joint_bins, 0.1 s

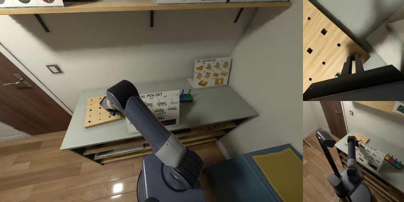R joints -40 64 65 -19 46 78, 538 339 869, 24 -11 -96, -41 -91 0, 12. Torso joints 576. Base. Head -9 49. Camera 18 142 1598, 64 -11 -76, -16 -99 0

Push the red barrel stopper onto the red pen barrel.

128 125 128 129 131 126 0 128 128 128 128 128 128
